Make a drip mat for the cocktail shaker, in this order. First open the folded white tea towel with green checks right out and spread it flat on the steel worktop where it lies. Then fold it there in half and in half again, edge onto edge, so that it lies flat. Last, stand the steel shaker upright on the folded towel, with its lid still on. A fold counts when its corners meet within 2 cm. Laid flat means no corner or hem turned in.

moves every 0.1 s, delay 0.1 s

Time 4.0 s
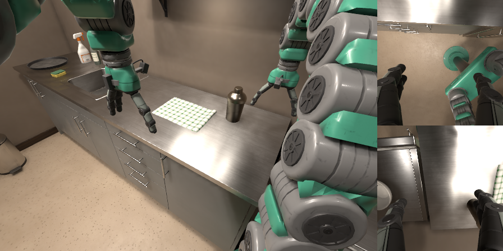C539 R581589387500600500418500558126t500425646i512574647m488574647e565511327 L462570343500600500582500442126t500575645i512426647m488426647e454502281

hold
R498503503502499500500t500504500i500497500m500497500
R495507508506497499500t500513504i500490503m500490503
R492512513509494498500t500502500i500498500m500498500
R489515518513492498500t500506502i500495502m500495502
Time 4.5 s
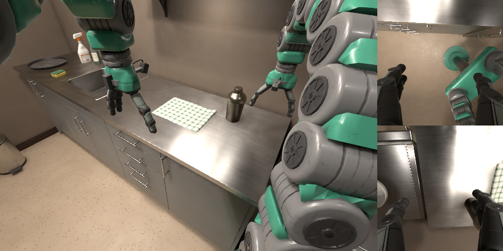C539 R580592391501600508416497554118t500433648i512568648m488568648e564511325 L462570343500600500582500442126t500575645i512426647m488426647e454502281

R487518520514491497500t500521503i500484503m500484503
R487519520515491496500t500502500i500498500m500498500
R487519520515491496500t500514502i500489502m500489502
R487518521516491496500t500486496i500510497m500510497
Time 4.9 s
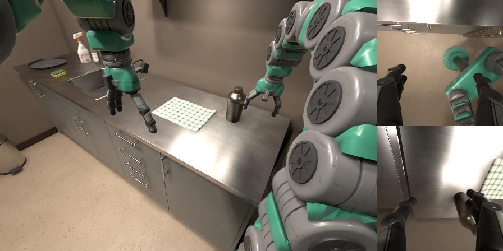C539 R575599399504596526410492542102t500442649i512561650m488561650e562513322 L462570343500600500582500442126t500575645i512426647m488426647e454502281

R487519521515491495500i500508497m500508497
R487519520515491495500t500487496
R487520521515491495500
R487520521515492494500
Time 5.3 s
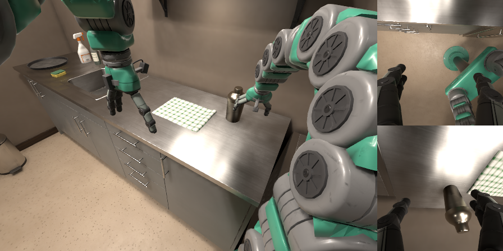C539 R569607409506588547404491528120t500431646i512568647m488568647e559517320 L462570343500600500582500442126t500575645i512426647m488426647e454502281

R487518521515493493500
R487520520515493493500
R489517518514493494500
R491514514511495495500
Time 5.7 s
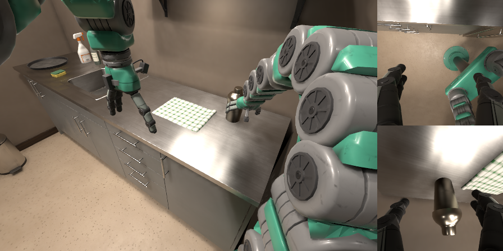C539 R563616419508574567401497514122t500430646i512569647m488569647e553525324 L462570343500600500582500442126t500575645i512426647m488426647e454502281

R495508510507497496500
R498504504
hold
hold
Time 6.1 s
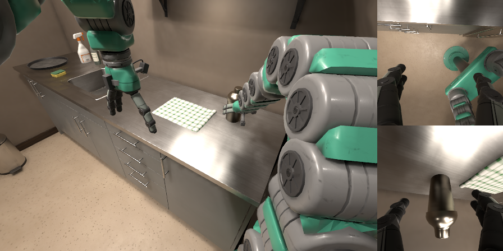C539 R562618422509570571401500512122t500430646i512569647m488569647e550527326 L462570343500600500582500442126t500575645i512426647m488426647e454502281

R501502506
R501503512
R502505518
R503505522
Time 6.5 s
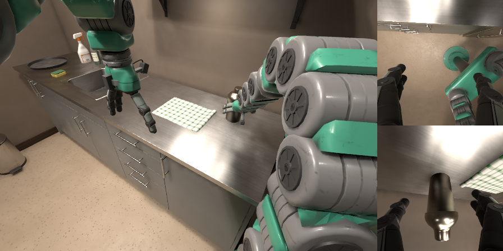C539 R562619426508570571401500512122t500430646i512569647m488569647e551528328 L462570343500600500582500442126t500575645i512426647m488426647e454502281

R503504524
R503505524
R503507524
R503505524
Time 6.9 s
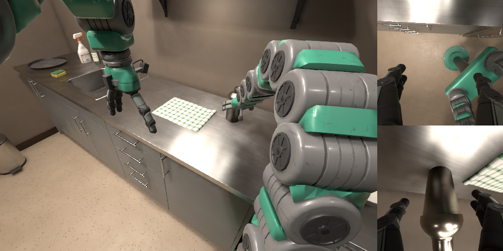C539 R564622436508570571401500512122t500430646i512569647m488569647e553531338 L462570343500600500582500442126t500575645i512426647m488426647e454502281

R503504524
R502506523
R502505519
R502502514
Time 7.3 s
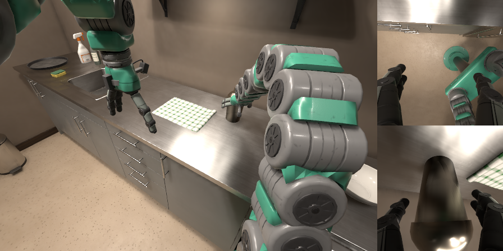C539 R565624446508570571401500512122t500430646i512569647m488569647e554535347 L462570343500600500582500442126t500575645i512426647m488426647e454502281

R501501507
R500501502
hold
hold
Rt500504500i500498500m500498500
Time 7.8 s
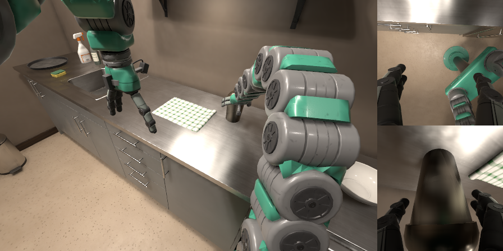C539 R565625449509570571401500512121t500431646i512568647m488568647e555537350 L462570343500600500582500442126t500575645i512426647m488426647e454502281

Rt500506500i500495500m500495500
hold
Rt500503500i500496500m500496500
Rt500502500i500496500m500496500
Rt500502500i500496500m500496500
Rt500502500i500496500m500496500
Rt500503500i500496500m500496500
Rt500503500i500496500m500496500
Rt500503500i500496500m500496500
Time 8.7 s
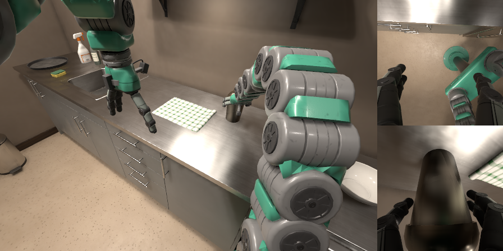C539 R565625449509570571401500512100t500440646i512557647m488557647e554537350 L462570343500600500582500442126t500575645i512426647m488426647e454502281

Rt500503500i500496500m500496500
Rt500503500i500495500m500495500
Rt500503500i500495500m500495500
Rt500503500i500495500m500495500
Rt500504500i500495500m500495500
Rt500504500i500495500m500495500
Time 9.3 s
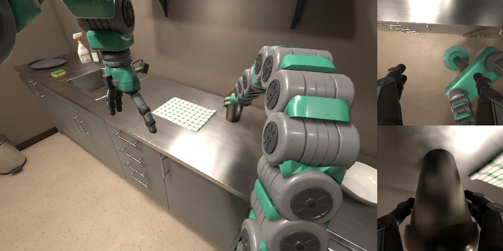C539 R565625449509570571401500512090t500444646i512551647m488551647e554537350 L462570343500600500582500442126t500575645i512426647m488426647e454502281

Rt500504500i500495500m500495500
Rt500500499i500499500m500499500
Rt500513500i500490500m500490500
Rt500527499i500480499m500480499
Rt500536495i500473497m500473497
Ri500473497
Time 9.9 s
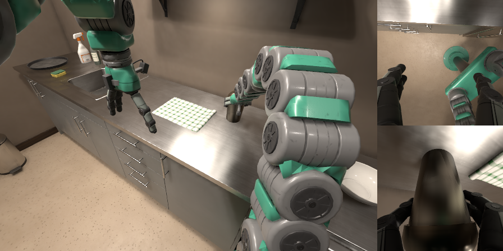C539 R565625449508570571401500512082t500449646i512548647m488547647e555537350 L462570343500600500582500442126t500575645i512426647m488426647e454502281

Rt500536494i500470496m500471496
Rm500470496
Rt500535495
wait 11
R500494500
R502488501
R509485506500501500500
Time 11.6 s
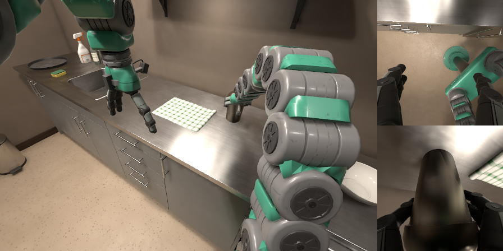C539 R565624449508570571401500512081t500450645i512548647m488548647e555536350 L462570343500600500582500442126t500575645i512426647m488426647e454502281

R518486512500502500500
R529491519500503500500
R536496525501504500500
R538500526501505500500
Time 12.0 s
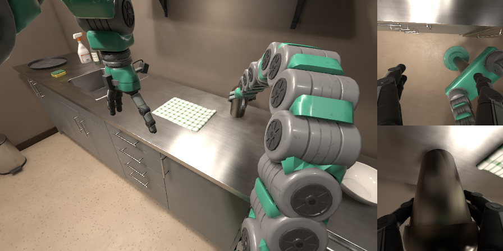C539 R573618455510570571401500514081t500450645i512548647m488548647e560536352 L462570343500600500582500442126t500575645i512426647m488426647e454502281

R538499526501505500500
R530505521500504499500
R521508515
R510513507
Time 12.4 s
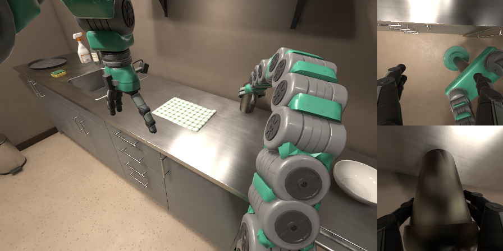C539 R589619465515570570402500521081t500450645i512548647m488548647e569542361 L462570343500600500582500442126t500575645i512426647m488426647e454502281

R503511502501501500500
R500507500
R500503500
hold
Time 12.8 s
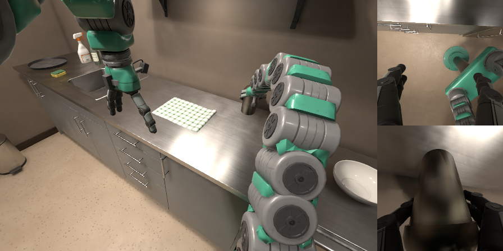C539 R591624467516569570402500522081t500450645i512548647m488548647e570546364 L462570343500600500582500442126t500575645i512426647m488426647e454502281

hold
R500501500t500518499i500484499m500485499
Rt500501500i500500501m500500501
Rt500499500i500501500m500501500
Rt500499500i500501500m500501500
Rt500499500i500501500m500501500
Rt500498500i500502500m500502500
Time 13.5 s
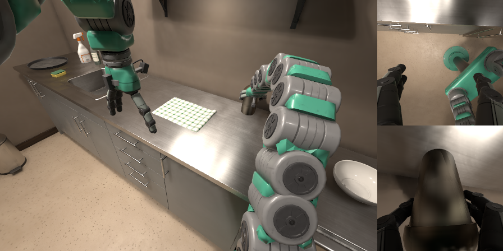C539 R592625467516569570402500522086t500447645i512550647m488550647e571546364 L462570343500600500582500442126t500575645i512426647m488426647e454502281

Rt500492500i500509500m500509500
Rt500487500i500513500m500513500
Rt500485500i500517500m500517500
Ri500511499
Rm500506499
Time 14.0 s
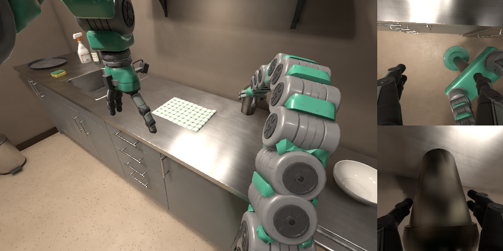C539 R592625467516569570402500522111t500435645i512563647m488563647e570546364 L462570343500600500582500442126t500575645i512426647m488426647e454502281

Ri500501500
hold
hold
hold
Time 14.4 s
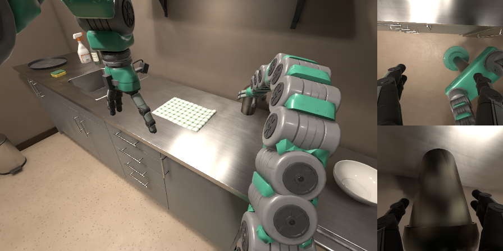C539 R592625467516569570402500522122t500430645i512569647m488569646e570546364 L462570343500600500582500442126t500575645i512426647m488426647e454502281

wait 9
R499498494t500496500i500505500m500505500
R497495487t500495500
R495492477
R493490469
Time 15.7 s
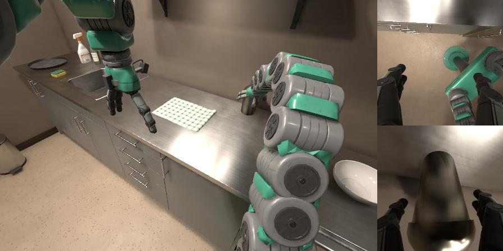C539 R591624464516569571402500522126t500426645i512573647m488573646e570544361 L462570343500600500582500442126t500575645i512426647m488426647e454502281

R492487464
R489487462
R483489468497501502500
R476492475494502504500
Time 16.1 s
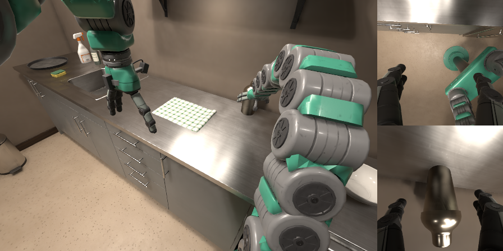C539 R587619449516569571402500522126t500424645i512574647m488574646e566535348 L462570343500600500582500442126t500575645i512426647m488426647e454502281

R465496486490503506500e472488498
R455500495487504507500e465492510
R448502501486505508500e465497517
R447504502485506508500e467500521
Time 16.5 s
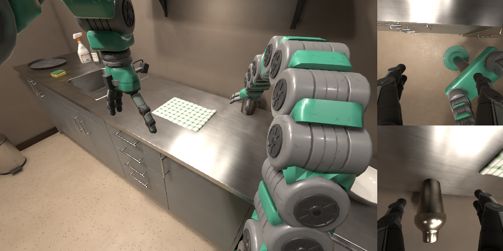C539 R570617442513580558404495528126t500424645i512574647m488574646e551530348 L462570343500600500582500442126t500575645i512426647m488426647e454502281

R447505503485506507500e469504524
R447506503485507507500
R447504503485507507500
R447505503485507507500
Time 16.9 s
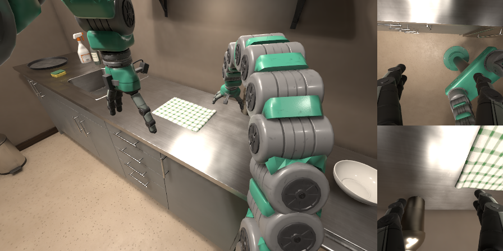C539 R549620442510591541408493538126t500424645i512574647m488574646e540531356 L462570343500600500582500442126t500575645i512426647m488426647e454502281

R448507503485507506500
R448506502485507506500
R449507502485507505500
R450508504486506505500
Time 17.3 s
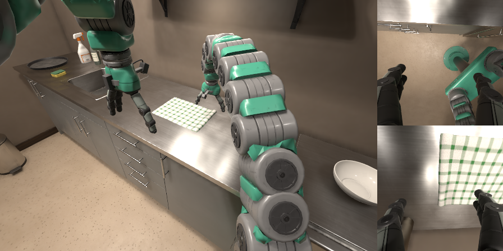C539 R526622442504598518413494550126t500424645i512574647m488574646e529538368 L462570343500600500582500442126t500575645i512426647m488426647e454502281

R453512506489505504500
R458517507493503502500
R464520508496501501500
R469519509
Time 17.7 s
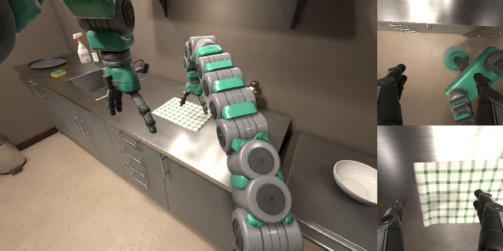C539 R505627444501600502417499556126t500424645i512574647m488574646e520551382 L462570343500600500582500442126t500575645i512426647m488426647e454502281

R478516507499500500500
R486509504
R493505502
hold
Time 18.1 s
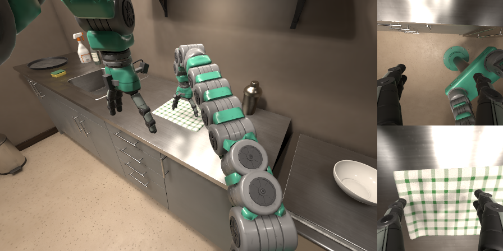C539 R495633447501600500418501557126t500424645i512574647m488574646e513561387 L462570343500600500582500442126t500575645i512426647m488426647e454502281

R500500501
hold
hold
hold
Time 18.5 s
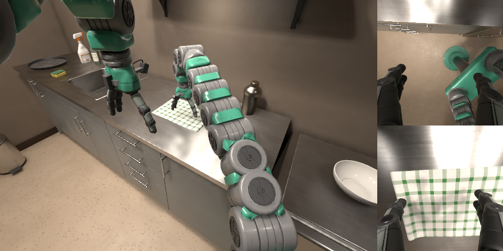C539 R495634447500600500418500557126t500424645i512574647m488574646e513561387 L462570343500600500582500442126t500575645i512426647m488426647e454502281

R500510500
R500520500
R500524500
R500523499
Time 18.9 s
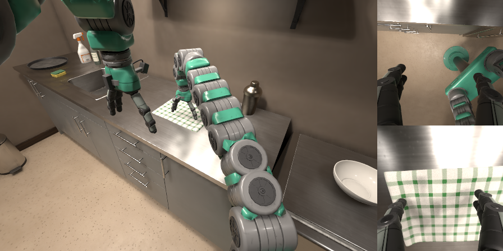C539 R494639448500600500417500557126t500424645i512574647m488574646e513562388 L462570343500600500582500442126t500575645i512426647m488426647e454502281

R500516500
R500509500
hold
R500502499
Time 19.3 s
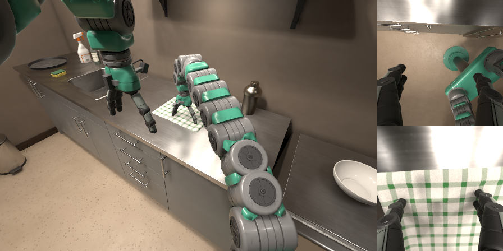C539 R495645448500600500417500557126t500424645i512574647m488574646e513565388 L462570343500600500582500442126t500575645i512426647m488426647e454502281

Rt500501501
hold
hold
R501502496
R502502493m500500501
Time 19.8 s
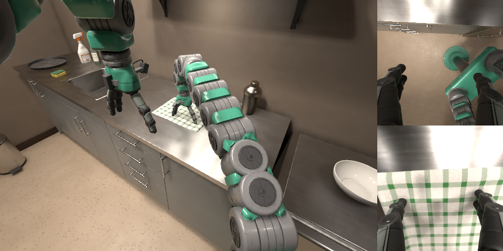C539 R495645447500600501417500557126t500425646i512574647m488574646e513564388 L462570343500600500582500442126t500575645i512426647m488426647e454502281

R503502489
R505501485
R508501476
R511502467
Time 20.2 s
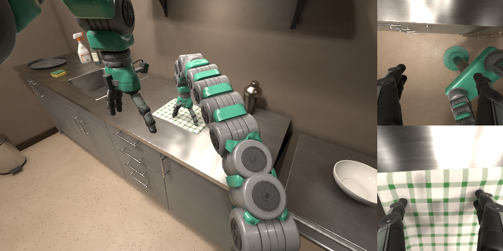C539 R496645442500600500418500557126t500426646i512575646m488575647e513560384 L462570343500600500582500442126t500575645i512426647m488426647e454502281

R512502464i500498500
R513502463t500499499
R513501462i500498501
R512502463i500498501m500498500
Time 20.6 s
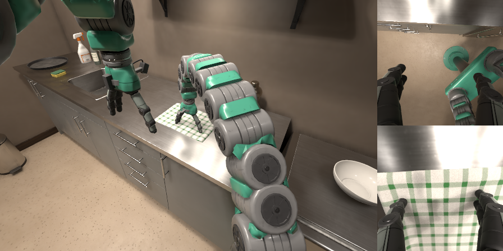C539 R502645426500600501417500556126t500425646i512574646m488575647e514549372 L462570343500600500582500442126t500575645i512426647m488426647e454502281

R512501463m500498500
R512501464
R513501463
R512501464i500499501
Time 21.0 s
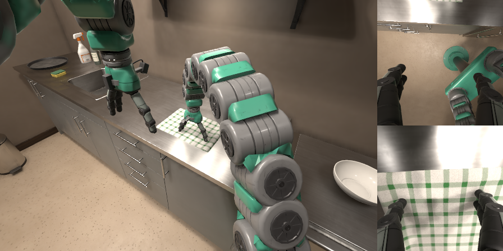C539 R507645409500600501417500556126t500425645i512574646m488574646e517539357 L462570343500600500582500442126t500575645i512426647m488426647e454502281

R512501464
R512502464
R512501464
R512501463m500498501e505491474
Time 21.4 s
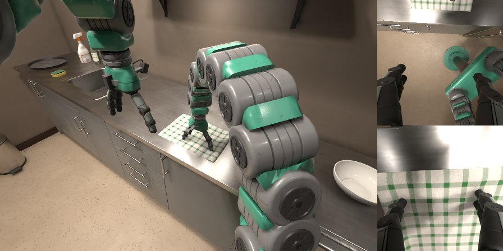C539 R512645395500600501418499557126t500425645i512575647m488574646e519535348 L462570343500600500582500442126t500575645i512426647m488426647e454502281

R513501464i500498501e505492474
R513501465e506492475
R512501464t500499501e507493475
R512501464e508493474
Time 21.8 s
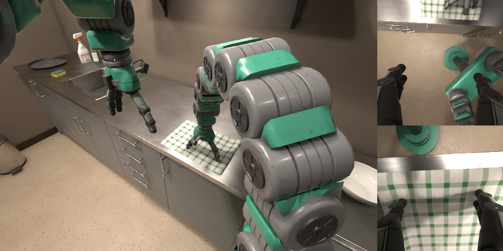C539 R518645377500600501417499557126t500425645i512574647m488574647e523530332 L462570343500600500582500442126t500575645i512426647m488426647e454502281

R513502464i500498500e508494475
R512501465e508494475
R510502471t500500499e507496480
R508501477e506497485
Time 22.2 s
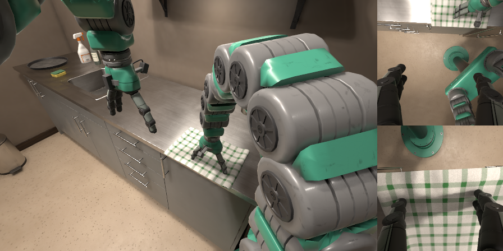C539 R522645363500600501417500557126t500424646i512573647m488573647e526527323 L462570343500600500582500442126t500575645i512426647m488426647e454502281

R505501484e505498489
R503499490e503498492
R502495495m500499500e501497494
R501492499i500499500m500500501e501496495
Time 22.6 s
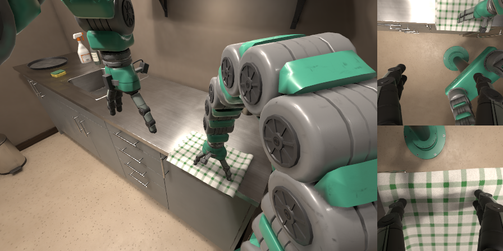C539 R525645357500600500417500556126t500425645i512573647m488573647e528526317 L462570343500600500582500442126t500575645i512426647m488426647e454502281

R500493500i500501500m500501500e500497497
Re500499499
hold
hold
hold
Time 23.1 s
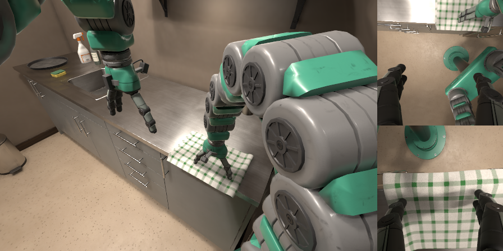C539 R525643357500600500417500557126t500425645i512574647m488574647e528525315 L462570343500600500582500442126t500575645i512426647m488426647e454502281

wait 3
R499499502500501500500t500505500i500495500m500495499 L501504506501500500500
R499498505500502500500t500511500i500489500m500490499 L502509514502500499500
R498497509500504500500t500512500i500489500m500489500 L504517525503500499500
R497496513500505500500t500510500i500489500m500489500 L505523534505500499500
